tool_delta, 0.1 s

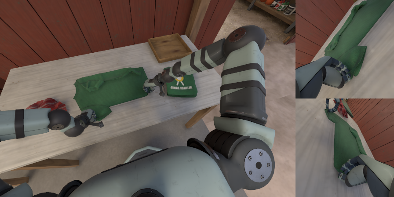R 8 603 399, 0 100 0, -94 0 34, 2, tips 14 35 101, 18 49 104, 3 51 103, -11 50 102. L -298 604 214, 0 100 0, 30 0 -95, 1, tips 14 -36 101, 17 -49 103, 3 -51 103, -10 -50 102. Base. Head -18 60. Camera 1415, 0 87 50, 100 0 0

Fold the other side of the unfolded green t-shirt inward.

R500502502500500500498t500503499i500498499m500500500r500498500 L500498502500500500499t500497500i500501500m500501501r500502500 B500500500 E499500
